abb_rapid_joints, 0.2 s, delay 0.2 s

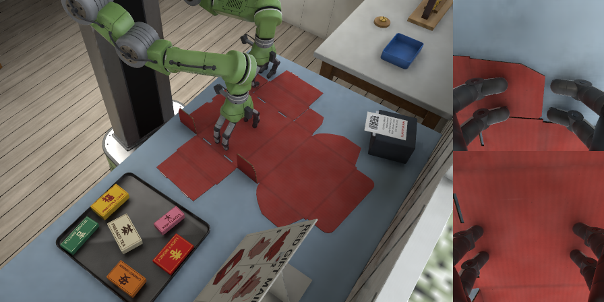R joints -21 6 35 62 134 129 64, 511 -32 17, 1 0 -100, -1 100 0, 104, tips 18 -60 147, 18 60 147, -18 61 146, -18 -60 147. L joints 2 -28 44 89 135 133 41, 387 194 -1, 1 -6 -100, -3 100 -6, 43, tips 18 30 130, 18 -30 130, -18 -29 130, -18 30 130. Torso joints 696. Base. Camera 1061 -603 976, -43 42 -80, 69 73 1
T_ROB_R: MoveAbsJ [-21.0,6.0,35.3,61.9,133.5,129.0,63.8], vmax, fine, tool0;
T_ROB_R: g_MoveTo 104.4;
T_ROB_R: Set_thumb [18.2,-60.4,146.5];
T_ROB_R: Set_index [18.4,60.0,146.8];
T_ROB_R: Set_middle [-18.4,60.8,146.1];
T_ROB_R: Set_ring [-18.4,-59.7,146.9];
T_ROB_L: MoveAbsJ [2.5,-27.9,43.9,89.4,134.9,133.0,41.2], vmax, fine, tool0;
T_ROB_L: g_MoveTo 43.5;
T_ROB_L: Set_thumb [18.3,29.9,130.0];
T_ROB_L: Set_index [18.4,-29.5,130.0];
T_ROB_L: Set_middle [-18.4,-29.1,130.2];
T_ROB_L: Set_ring [-18.4,29.5,130.0];
Set_torso [696.4];
Set_base [0.0,0.0,0.0];

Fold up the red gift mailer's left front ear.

T_ROB_R: MoveAbsJ [-21.0,6.2,34.4,61.5,134.2,128.3,64.5], vmax, fine, tool0;
T_ROB_R: g_MoveTo 106.8;
T_ROB_R: Set_thumb [17.9,-61.1,146.6];
T_ROB_R: Set_index [18.4,62.1,146.9];
T_ROB_R: Set_middle [-18.4,61.2,145.9];
T_ROB_R: Set_ring [-18.4,-56.7,147.9];
T_ROB_L: MoveAbsJ [0.4,-27.1,42.6,89.2,135.8,132.0,44.0], vmax, fine, tool0;
T_ROB_L: g_MoveTo 43.8;
T_ROB_L: Set_thumb [18.3,29.8,131.8];
T_ROB_L: Set_index [18.4,-29.7,132.0];
T_ROB_L: Set_middle [-18.4,-31.1,131.3];
T_ROB_L: Set_ring [-18.4,30.3,131.8];
Set_torso [695.3];
